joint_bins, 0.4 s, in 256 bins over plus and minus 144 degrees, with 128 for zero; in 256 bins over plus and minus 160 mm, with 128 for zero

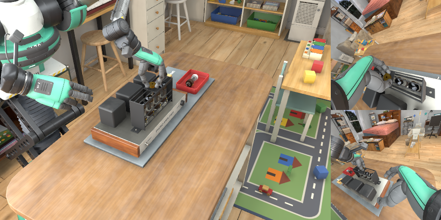R joints 59 68 -41 122 -82 53 -136, 453 -101 270, -20 68 -70, 96 29 0, 65, tips 15 7 124, 24 87 125, 6 87 125, -10 40 66, -22 39 60. L joints 133 32 -126 108 82 -85 120, 515 162 192, -1 0 -100, -65 -76 0, 17, tips 17 -30 124, 24 -59 125, 6 -63 125, -10 -43 56, -22 -42 51. Torso joints 242. Base. Camera 1071 -517 738, -48 64 -60, 81 59 0

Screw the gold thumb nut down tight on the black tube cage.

128 128 128 128 128 128 128 175 128 128 128 128 128 128 128 128 128 128 128 128 128 128 128 127 144 130 135 121 149 87 6 128 128 128 128 128 128 128 128 128 128 128 128 128 128 128 127 128 128 128
